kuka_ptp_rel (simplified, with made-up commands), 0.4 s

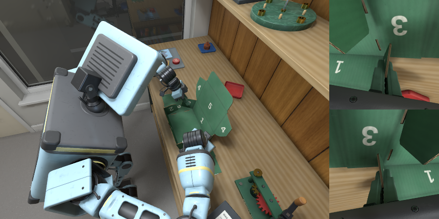R joints 133 44 -99 116 -109 59 56, 564 -119 48, 47 30 -83, -41 91 10, 2. L joints 132 47 -97 116 -108 60 54, 564 140 48, 47 -30 -83, 40 91 -10, 2. Torso joints 296. Base. Camera 294 -489 816, 14 62 -77, 97 -26 -4

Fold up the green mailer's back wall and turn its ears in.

R: PTP_REL {A1 2.18, A2 -14.98, A3 -0.96, A4 -6.83, A5 1.16, A6 20.45, A7 30.56}
R: GRIP(0.0)
L: PTP_REL {A1 2.52, A2 -14.99, A3 -1.51, A4 -6.26, A5 0.48, A6 20.28, A7 31.27}
L: GRIP(0.0)
SET_torso({t1 2.5})
